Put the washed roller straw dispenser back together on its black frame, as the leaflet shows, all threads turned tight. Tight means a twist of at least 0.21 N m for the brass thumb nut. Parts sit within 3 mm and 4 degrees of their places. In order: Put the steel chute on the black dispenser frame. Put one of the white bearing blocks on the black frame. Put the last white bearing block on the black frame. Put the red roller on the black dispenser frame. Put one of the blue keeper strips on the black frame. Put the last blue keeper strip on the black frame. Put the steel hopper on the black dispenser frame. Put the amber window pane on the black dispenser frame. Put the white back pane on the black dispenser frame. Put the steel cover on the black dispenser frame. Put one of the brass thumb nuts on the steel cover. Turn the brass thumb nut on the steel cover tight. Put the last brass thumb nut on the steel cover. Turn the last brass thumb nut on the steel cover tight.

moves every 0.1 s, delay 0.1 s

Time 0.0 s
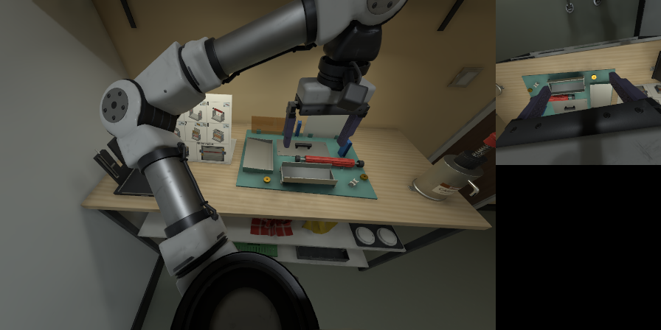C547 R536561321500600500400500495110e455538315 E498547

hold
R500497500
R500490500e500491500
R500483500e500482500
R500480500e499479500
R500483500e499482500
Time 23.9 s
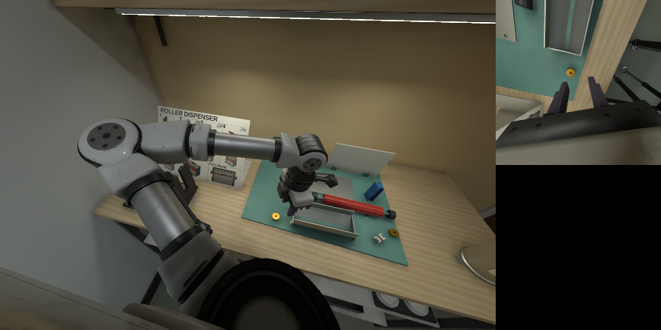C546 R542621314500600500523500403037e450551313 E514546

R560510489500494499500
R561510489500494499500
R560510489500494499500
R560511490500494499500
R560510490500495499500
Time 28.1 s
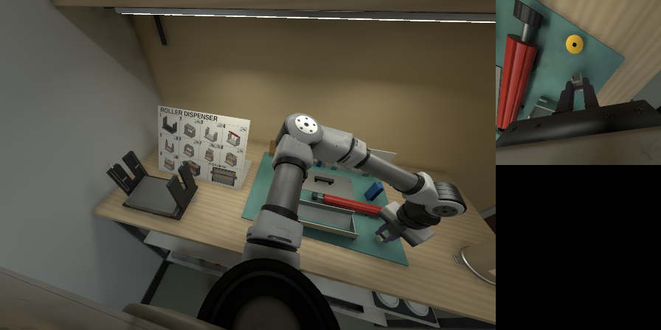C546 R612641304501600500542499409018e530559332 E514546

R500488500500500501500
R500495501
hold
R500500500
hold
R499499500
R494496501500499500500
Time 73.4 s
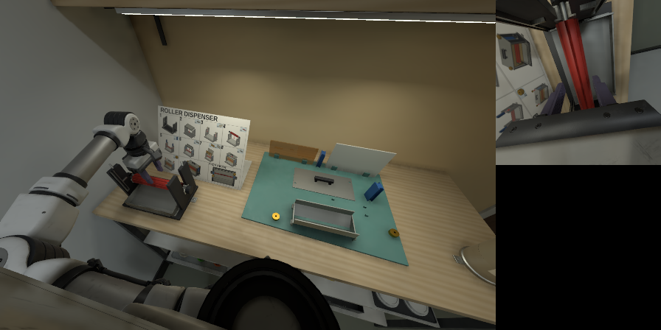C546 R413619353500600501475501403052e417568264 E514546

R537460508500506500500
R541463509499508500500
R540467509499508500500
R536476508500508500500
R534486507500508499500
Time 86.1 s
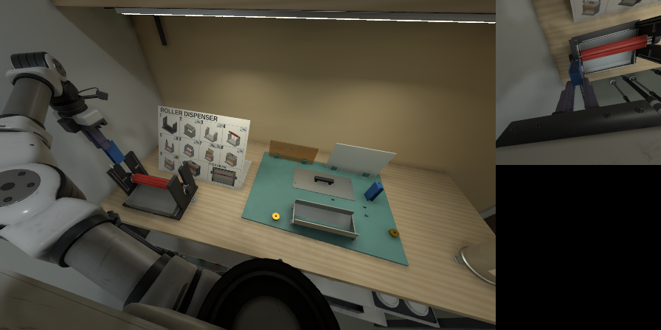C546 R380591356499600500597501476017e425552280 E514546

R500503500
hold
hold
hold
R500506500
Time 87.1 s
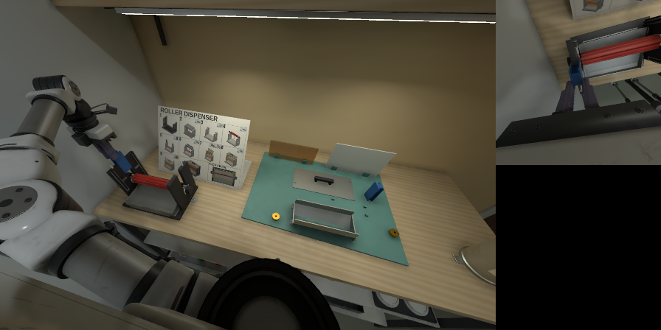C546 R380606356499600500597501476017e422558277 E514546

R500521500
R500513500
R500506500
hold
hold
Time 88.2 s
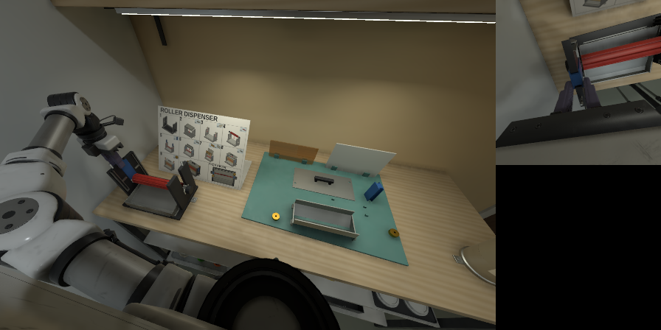C546 R380613356499600501597501476030e421561276 E514546

R500496500
R500489500
R501479500
R502470500
R511468500
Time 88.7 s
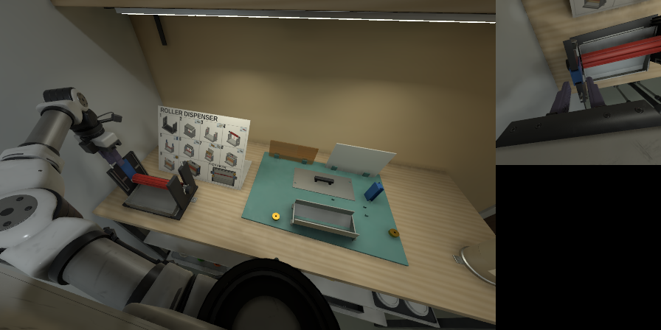C546 R380606356499600501597501476030e422557277 E514546

R524473499500499500500
R539483498
R552494498
R560501498
R563503497500499500500
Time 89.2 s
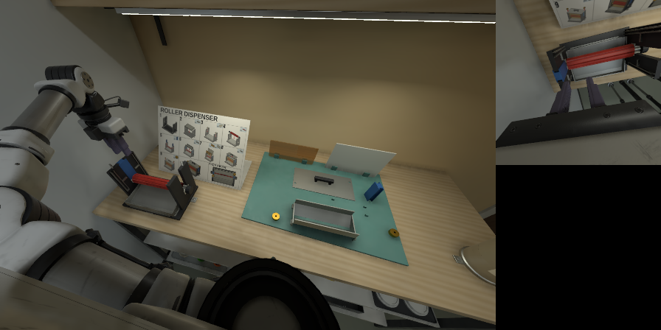C546 R400597355499600501597501477030e422551268 E514546

R563503497
R563503497500499499500
R563503498
R564503498499498499500
R564504497499498499503
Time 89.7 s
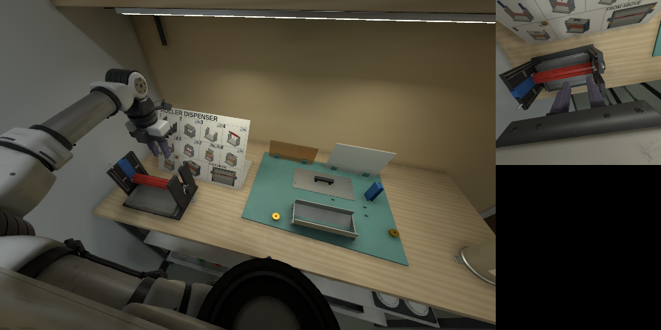C546 R434599354499600501598501479030e423546266 E514546

R564505497500499499500e501506514
R563505498500499499500e501510519
R563505498500499499500
R563505498500499499500
R563506497500498499500e510502529
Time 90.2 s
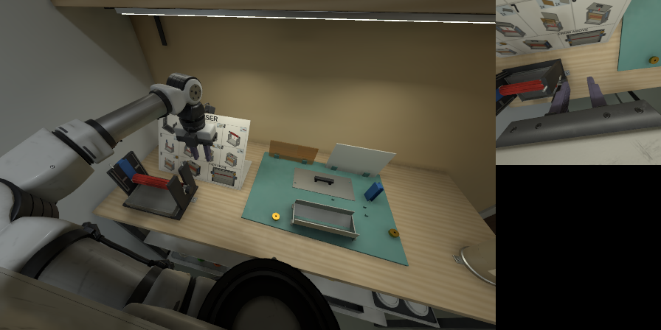C546 R472601352500600500598500482033e425546276 E514546

R562507497e511510535
R562507498500499500500e515506537
R562507498500499500503
R563506497
R563506497500498499500e527505541
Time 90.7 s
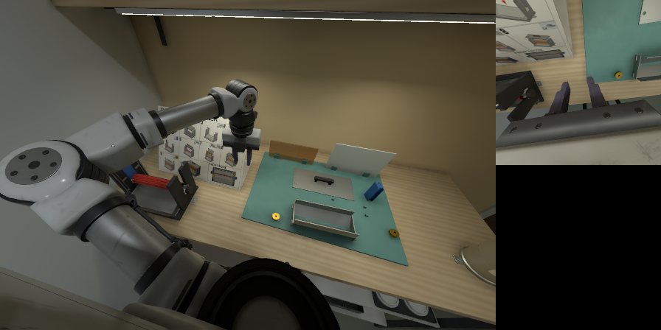C546 R502605351500600500599500484033e436547296 E514546

R562507497e530513543
R562507498500499499500e536507541
R562506498500499500500e541499537
R562506497501498500500
R562507497
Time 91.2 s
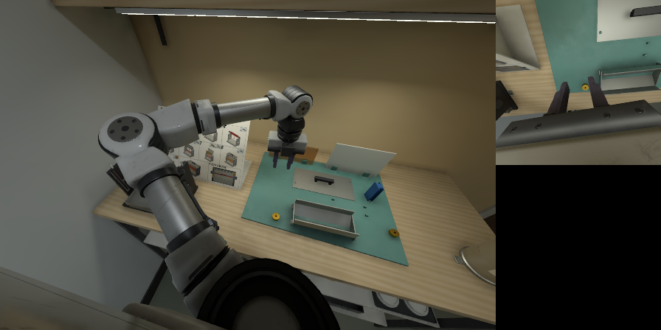C546 R536608350500600499599500487036e456549318 E514546

R562506498500499499500
R562506497500499499500
R563506497
R563506497500499499500
R562506497
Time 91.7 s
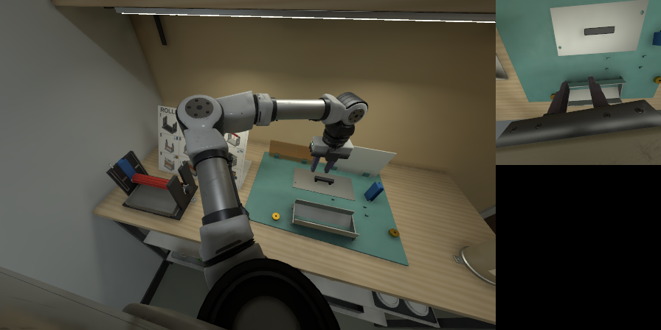C546 R573612349500600499599500489036e486549331 E514546

R562507498501499500500
R562507498501499500500
R562506497
R561506498500499499500
R560507498
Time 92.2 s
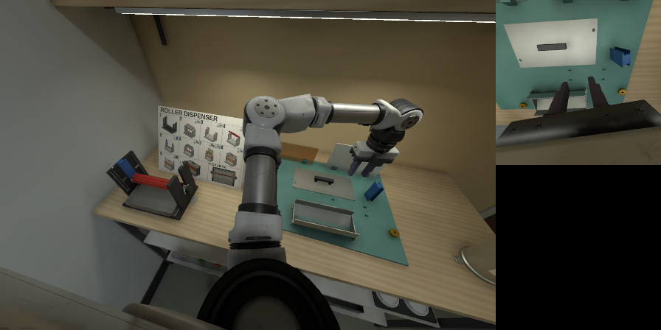C546 R607615348500600499600500491036e519553333 E514546

R552510498501499499500
R539516499
R523518500
R510516501
R503510501
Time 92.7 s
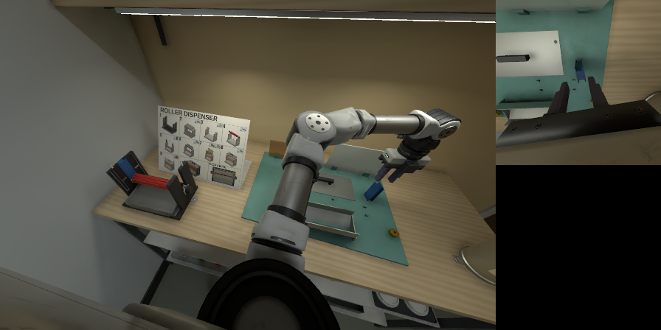C546 R626623347500600500600500492036e538560330 E514546

R500504501
R499501501500500500500
hold
hold
hold
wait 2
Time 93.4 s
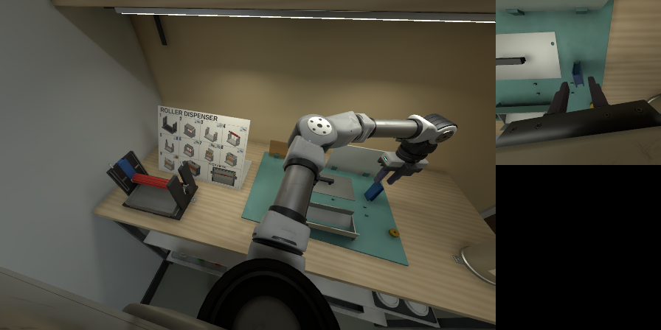C546 R626624347501600500600499492036e538560330 E514546

R500505500
R500511500
R500518500
R500521500
R500518500
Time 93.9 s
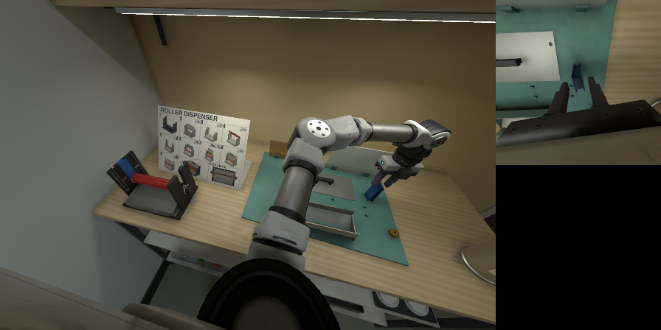C546 R626632347500600500600500492036e538563330 E514546

R500512500
R500506500
hold
hold
R500500500500500500464
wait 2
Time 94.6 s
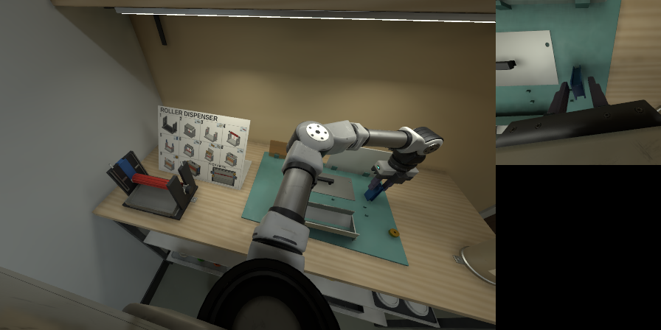C546 R626634347501600500600499492036e538565331 E514546

hold
hold
hold
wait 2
R500495500
R500489500
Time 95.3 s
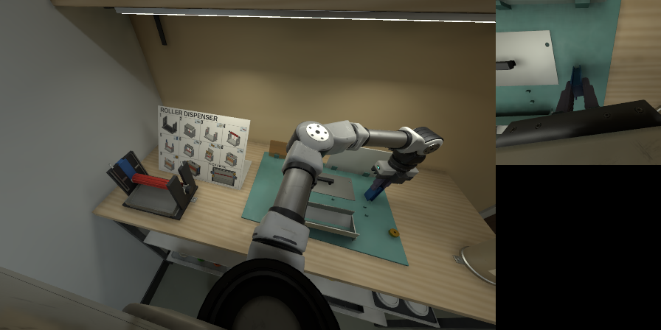C546 R626633347501600500600499492017e538565331 E514546

R500482500
R500478500
R500481500
R500488500
R500495500
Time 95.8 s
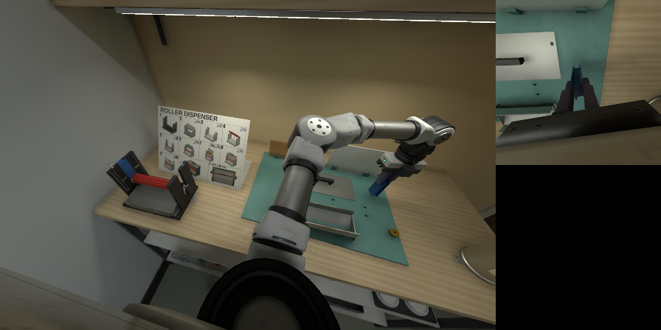C546 R626624347501600500600499492017e538560330 E514546

hold
hold
R493498500
R484496500
R471493500
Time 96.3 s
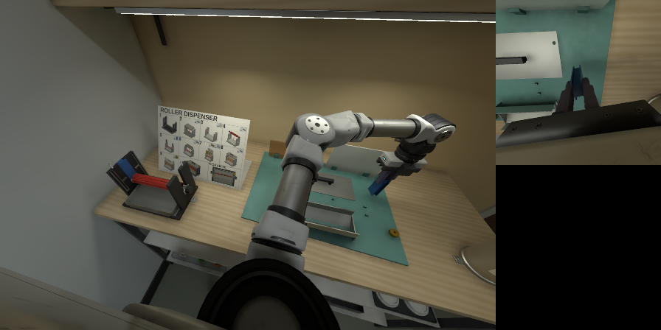C546 R621623347501600500600499492017e534559331 E514546

R458489500e458490510
R447487500499501500500e447488509
R441486500e442488506
R439485500500501501500
R439485500500502501500
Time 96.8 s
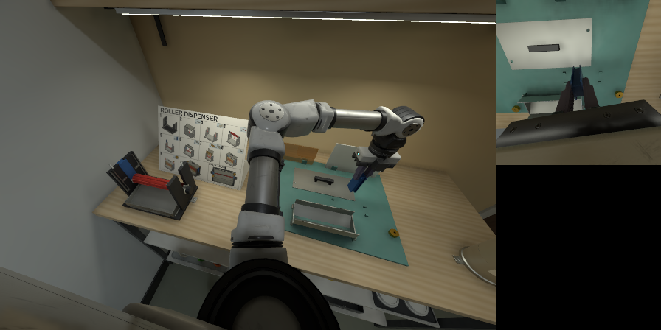C546 R591616347501600501600499490017e506553334 E514546

R438486500
R438486500499502501500
R439485500
R439485500499502500500
R438485500
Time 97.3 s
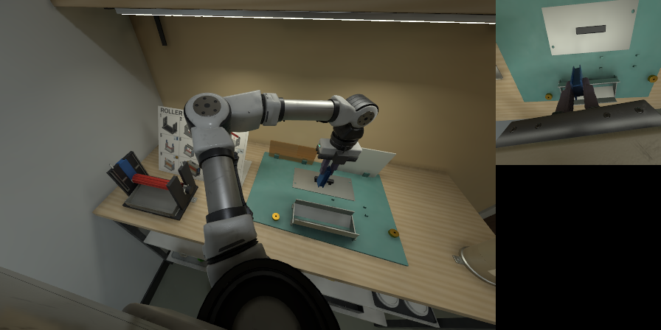C546 R558609346501600500599499487017e474547326 E514546

R438485501500502501500e446500473
R438486500500502501500
R438486500
R438485500499502500500
R438485500
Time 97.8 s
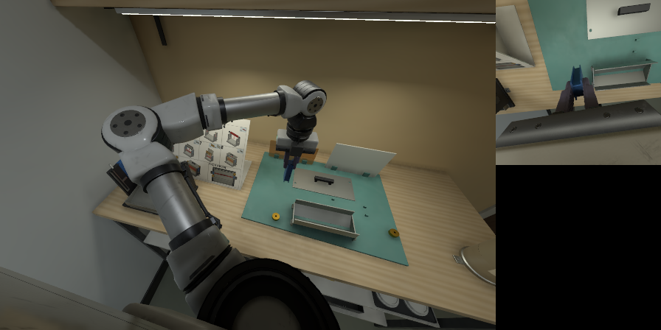C546 R525600346501600500599499484017e446547309 E514546

R439486500500502501500
R439486501500502501500
R438485500499502500500
R438485500499502500500
R438486501
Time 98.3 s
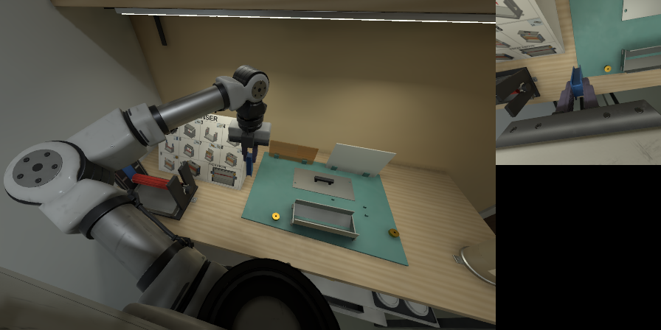C546 R492593346501600500598499480017e429550287 E514546

R439486501500501501500
R439485500500501501500e488493463
R439485500500502500500e491491464
R439485500
R440487500
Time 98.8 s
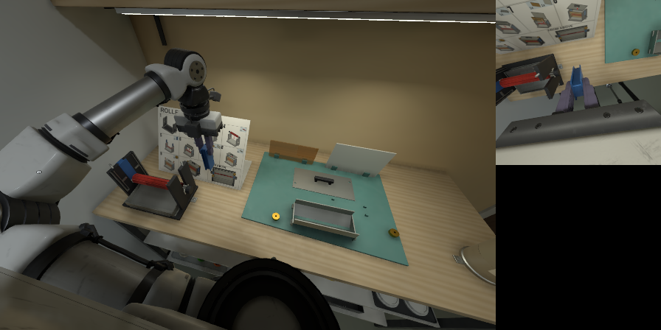C546 R462585346501600500598499478017e422550269 E514546

R444491500500501501500e498491478
R451497500e500489481
R465510500e497502488
R478522501e495511493
R490521501
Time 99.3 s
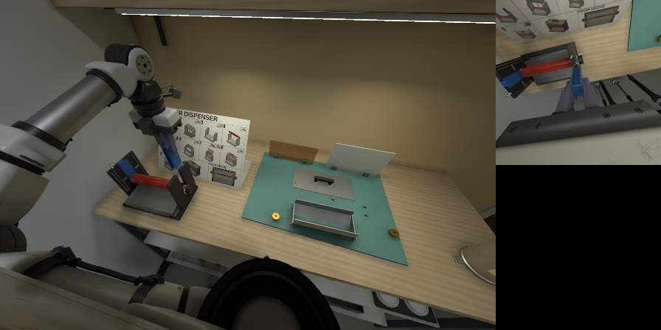C546 R439588345500600500597500477017e420550260 E514546

R497513500
R500507500
R501504500
hold
R500501500
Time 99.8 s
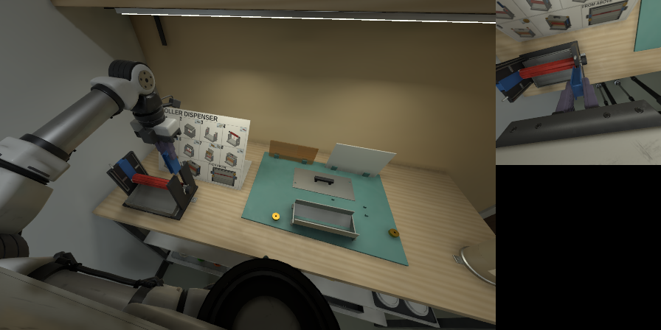C546 R439592345500600500597500477017e420552260 E514546

hold
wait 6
R500501500500501500500
R500503500
R501505500
R501505500
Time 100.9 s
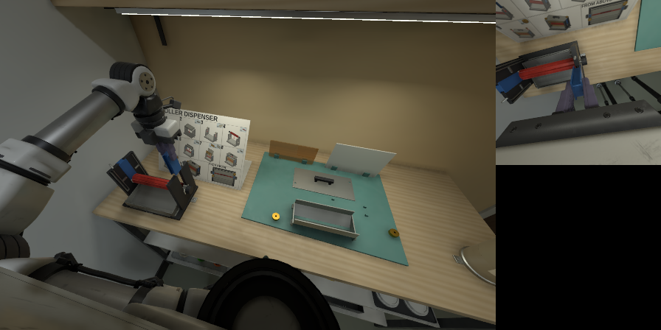C546 R439594345500600500597500476017e419553260 E514546

R500505500
R499505500
R500504500
hold
R500501500
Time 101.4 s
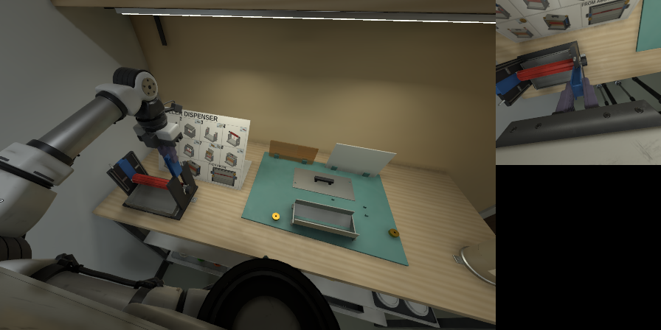C546 R439595345500600500597500476017e419554260 E514546

hold
hold
R500506500
R500515500
R500526500
R500534500
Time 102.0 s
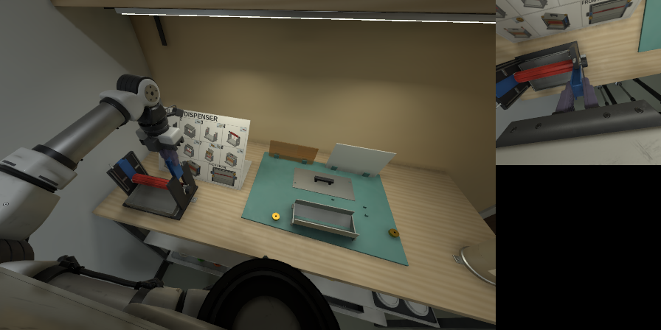C546 R439602345500600500597500476017e418557259 E514546

R500535500
R500530500
R500520500
R500512500
R500506500
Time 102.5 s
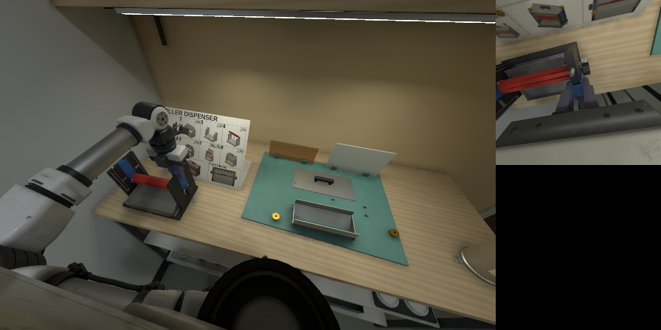C546 R439616345500600500597500476017e417563259 E514546

hold
hold
R500501500500500500513
hold
hold
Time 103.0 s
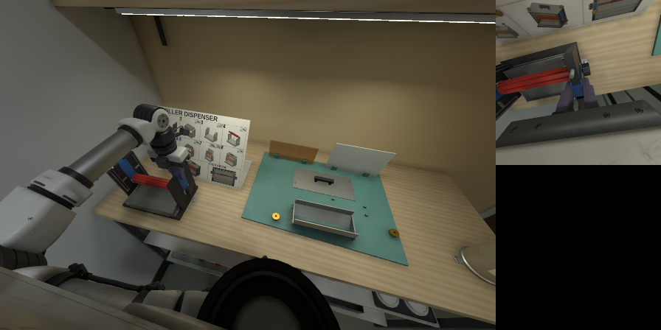C546 R439616345500600501597500476017e417564259 E514546

hold
hold
hold
R500496500
R500490500
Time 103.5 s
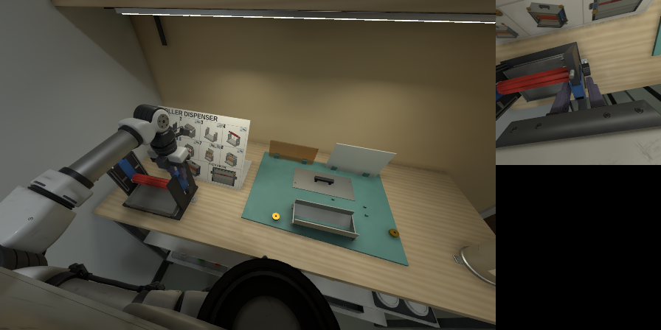C546 R439615345500600501597500476030e417563259 E514546

R500480500
R500471500
R505467499500501500500
R514468497500503500500
R527476495500506500500
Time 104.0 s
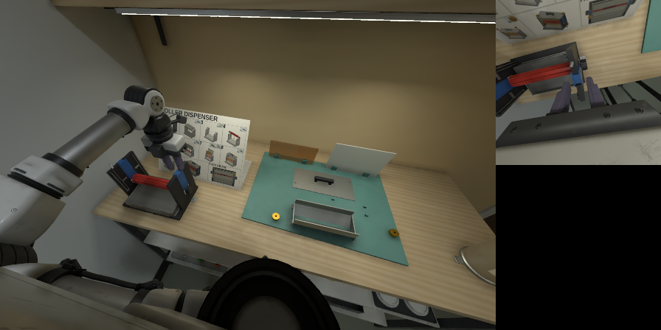C546 R441601345500600501597500474030e418556259 E514546

R542491492500510500500
R553503489500515500511
R558510488499518500500
R559514488499520499524
R560516488500521499500
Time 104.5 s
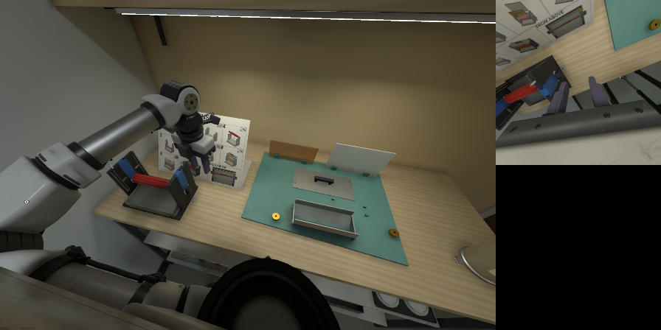C546 R472603339500600500583500445054e420555266 E514546

R560516488500523500516
R559516488500524500500
R559516488500525499514
R559516488499525499500e516509544
R559516488499525499514
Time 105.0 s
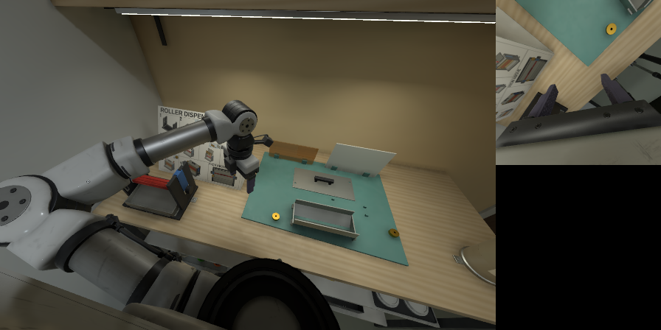C546 R505612332500600500550500413089e426557285 E514546

R559516488500525499500
R559515488500525500510
R559515487500525500500
R559516488500523499500
R559516488500522499500
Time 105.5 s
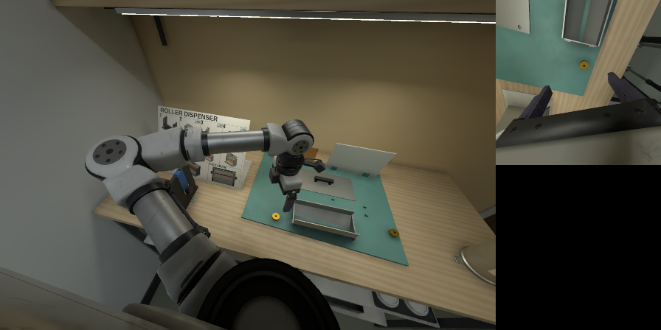C546 R533620326500600499510499401106e445559312 E514546

R558515488500520499500
R557515488500518499500
R552514490501515499500
R543511491500511500500
R532508493500507500500
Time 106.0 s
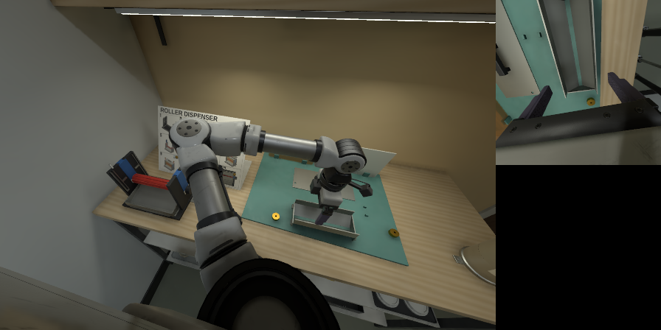C546 R564628320500600499478499402106e473562330 E514546

R521505496500504499500
R511503498500502499500
hold
hold
R500500500
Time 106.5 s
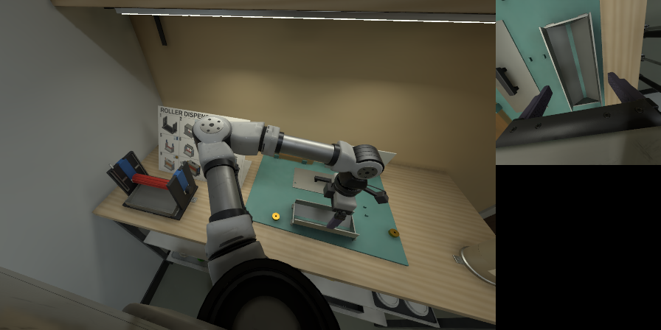C546 R568629319500600499475499403106e480563333 E514546

hold
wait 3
R499507500
R499515500
R499522500e502513502
R500526501e500517503
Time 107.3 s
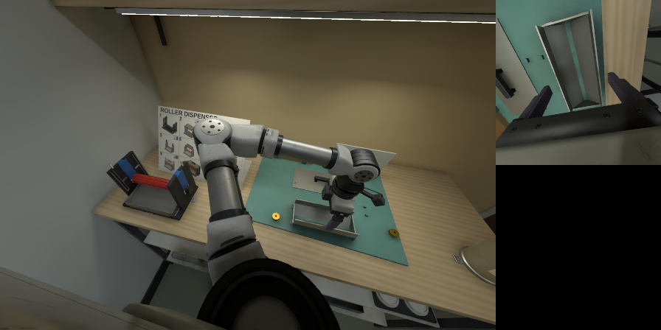C546 R568634319500600499475499403106e480566333 E514546

R500523500
R500516500
R499508500
R500502500
hold
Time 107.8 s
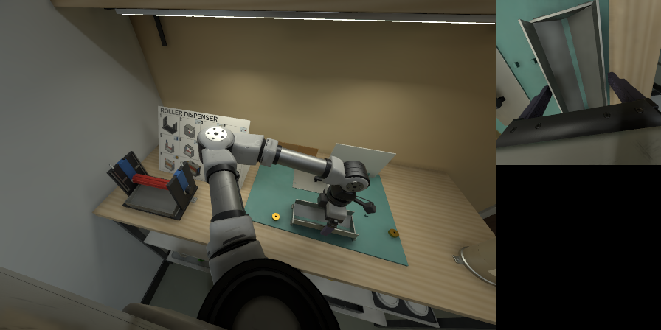C546 R568642319501600499475499403106e480570334 E514546

R500500500500500500460
R500500500500500500460
R500500500500500500460
R500500500500500500460
R500500500500500500460
R500500500500500500490
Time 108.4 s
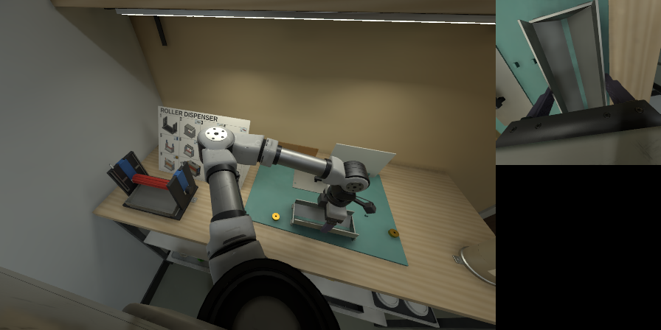C546 R568642319501600499475499403087e480570334 E514546

R500500500500500500490
R500500500500500500490
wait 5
R500495500
R500489500
R500481500
R500477500
R500481500
R500488500
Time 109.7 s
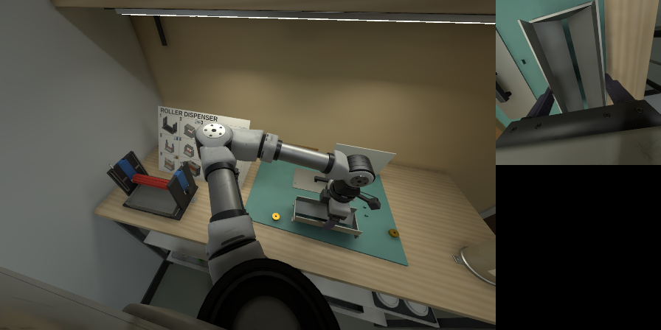C546 R568634319501600499475499403087e479566333 E514546

R500494501
R500497500
R500499500
hold
R499499500
R494497501
